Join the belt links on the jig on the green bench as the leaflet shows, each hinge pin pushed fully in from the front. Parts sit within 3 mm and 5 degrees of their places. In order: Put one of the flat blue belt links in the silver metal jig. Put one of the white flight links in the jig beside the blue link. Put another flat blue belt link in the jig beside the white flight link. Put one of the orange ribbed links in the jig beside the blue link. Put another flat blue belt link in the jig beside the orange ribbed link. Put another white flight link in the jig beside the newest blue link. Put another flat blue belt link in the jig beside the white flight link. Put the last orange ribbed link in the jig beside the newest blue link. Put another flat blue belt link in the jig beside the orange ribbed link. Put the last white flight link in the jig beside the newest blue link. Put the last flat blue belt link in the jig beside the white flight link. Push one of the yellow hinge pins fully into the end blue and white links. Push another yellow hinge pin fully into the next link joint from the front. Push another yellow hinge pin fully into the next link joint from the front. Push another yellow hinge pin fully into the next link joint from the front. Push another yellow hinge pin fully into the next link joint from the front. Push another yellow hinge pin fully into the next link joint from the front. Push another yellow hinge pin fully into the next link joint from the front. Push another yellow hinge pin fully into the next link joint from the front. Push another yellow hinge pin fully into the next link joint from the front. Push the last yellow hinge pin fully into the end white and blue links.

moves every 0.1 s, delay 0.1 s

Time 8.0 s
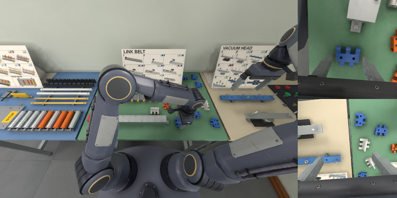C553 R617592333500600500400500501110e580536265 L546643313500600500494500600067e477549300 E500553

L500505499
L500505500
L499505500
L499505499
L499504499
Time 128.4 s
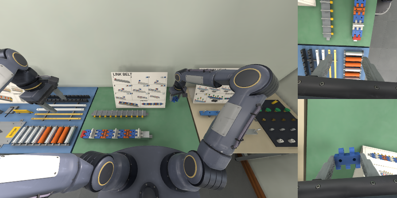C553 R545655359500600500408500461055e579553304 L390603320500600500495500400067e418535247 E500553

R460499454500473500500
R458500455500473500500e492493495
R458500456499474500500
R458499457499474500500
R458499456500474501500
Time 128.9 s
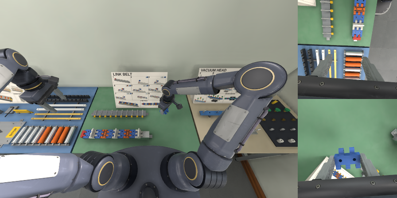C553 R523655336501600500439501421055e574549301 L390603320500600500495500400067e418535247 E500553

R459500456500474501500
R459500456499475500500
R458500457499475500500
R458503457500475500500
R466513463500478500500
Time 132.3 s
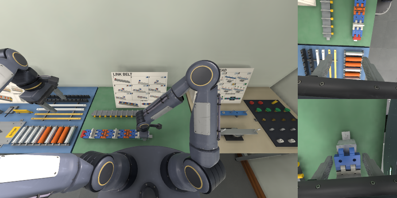C553 R492672305500600500499500400067e544556315 L390603320500600500495500400067e419535247 E500553

R501490499
R501482499
R500472499
R501467499
R501468499
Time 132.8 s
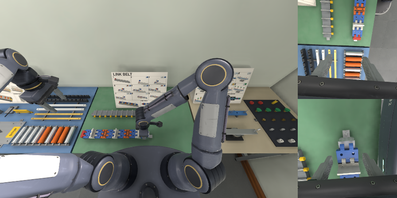C553 R492661305500600500499500400067e551551309 L390603320500600500495500400067e419535247 E500553

R501473500
R501480499
R501489499
R501495499
hold
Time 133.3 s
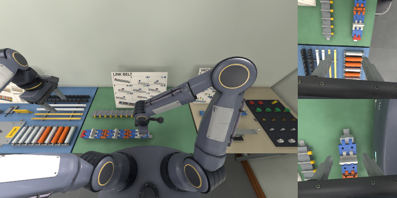C553 R492652305500600500499500400067e555547305 L390603320500600500495500400067e419535247 E500553

hold
B497500500
B487500500
B474499500
B461499500
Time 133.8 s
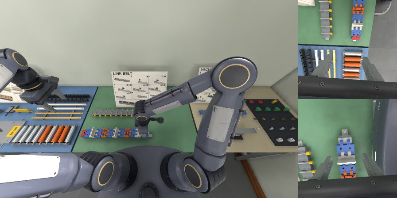C554 R492652304500600500499500400067e556547303 L390603319500600500495500400067e419535245 E500553

B450499500
B443499500
R500499500 B440498500
B439498500
B441499501
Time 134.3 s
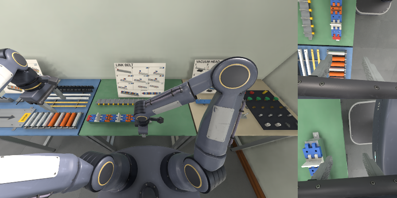C553 R492651305500600500499500400067e555547304 L390603319500600500495500400067e418535247 E500553

B448499501
B457499500
B468499500
B482500500
hold
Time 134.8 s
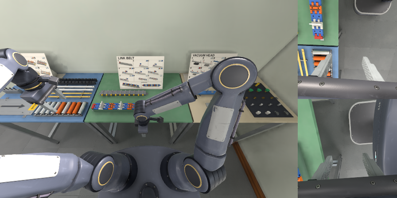C553 R492651305500600500499500400067e555547306 L390603320500600500495500400067e418535249 E500553

hold
hold
hold
hold
hold
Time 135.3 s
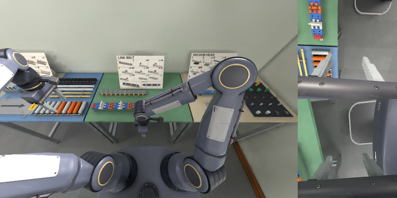C553 R492651305500600500499500400067e555547305 L390603320500600500495500400067e419535247 E500553

hold
R504490500 L501499508500505501500
R510481501500501500500 L501499519500512503500
R525477504500504500500 L501499534501520505500
R541478507500507500500 L501499546502526506460
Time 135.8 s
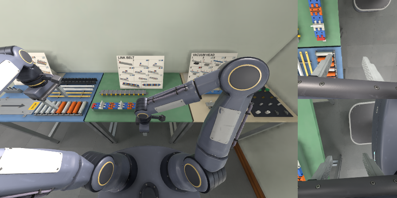C553 R497645306500600500497500400067e562544299 L390603328496600501478500402067e420534255 E500553

R553483511500509500500 L502499555503531507500
R558491511500510500500 L502499557504532507500
R560496511500510500500 L501499559505533507500
R560498511500510500500 L501499560506534506500
R559499512500510500500 L501500560507533505500
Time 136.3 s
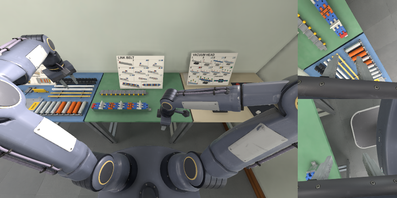C553 R527640312499600500479500402067e580538274 L390603359488598512427500432026e424537279 E500553

R560500512500510499500 L501504560507533504500
R556500511500509499500 L502516556507531504500
R550499510500508499500 L502528549507527503500
R538499508500506499500 L502540539506522502500
R525500505500504499500 L501547529505517501500
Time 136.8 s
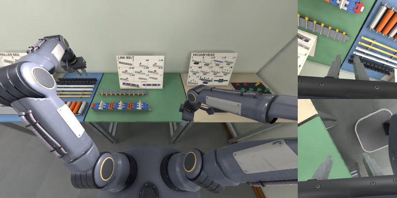C553 R554640318500600500464499407067e581536260 L391615387493596528403500478027e421547298 E500553

R513500502 L501553522504513500500
R504499500 L501555516503509500500
L500557511502507500500
L501556507502505500500
L501557505502503500500
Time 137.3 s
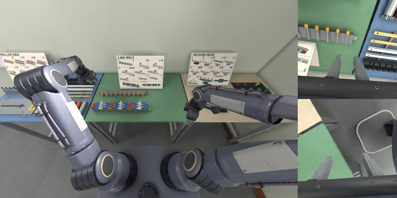C553 R558640318500600500462500407067e581536259 L392645396498594533400500495027e416558309 E500553

L501556503501502500500
L500554501501501500500
L500546500501501500500
L501535499
L500524499
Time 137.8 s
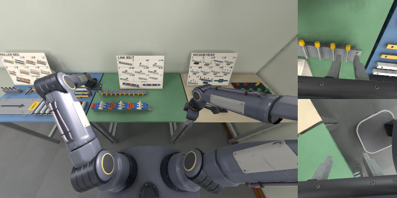C553 R557640318500600500462500407067e581536259 L392672398499594534400500498027e413571317 E500553

L500510499
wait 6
R500500499
hold
hold
hold
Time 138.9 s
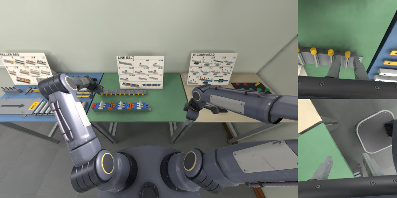C553 R557640318500600500462500407067e581536260 L392674398499594534400500498027e412572318 E500553

L500503499
L500507499500501500500
L500511498500502500500
L500512498
L500511499
L500507500
